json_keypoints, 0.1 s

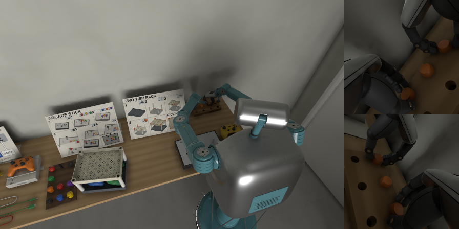R 695 -77 39, 0 0 -100, 81 58 0, 29, tips 16 24 124, 21 68 125, 4 68 125. L 696 41 39, 0 -1 -100, -97 25 0, 25, tips 15 -26 125, 21 -66 126, 4 -67 126. Base. Camera -322 483 1207, 64 -16 -75, -28 -96 -3
{"right": {"points": [694.3, -77.2, 158.7, 674.9, -91.4, 38.6, 714.8, -63.0, 38.8], "thumb": [15.7, 24.1, 124.0], "index": [20.7, 67.9, 125.5], "middle": [3.7, 68.4, 125.2]}, "left": {"points": [695.9, 41.9, 159.3, 674.0, 46.8, 39.3, 717.5, 35.7, 39.3], "thumb": [15.1, -26.4, 124.6], "index": [21.3, -65.6, 126.2], "middle": [3.8, -67.1, 125.6]}, "base": [0.0, 0.0, 0.000]}

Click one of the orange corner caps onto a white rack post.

{"right": {"points": [694.2, -77.1, 157.6, 677.8, -89.6, 37.5, 711.8, -65.4, 37.6], "thumb": [14.7, 26.3, 123.9], "index": [20.7, 62.9, 125.5], "middle": [3.7, 63.4, 125.2]}, "left": {"points": [695.2, 41.3, 158.2, 678.2, 45.0, 38.2, 711.3, 36.5, 38.1], "thumb": [15.1, -31.4, 124.7], "index": [21.3, -57.6, 125.2], "middle": [3.8, -61.1, 125.6]}, "base": [-0.1, 0.1, 0.000]}
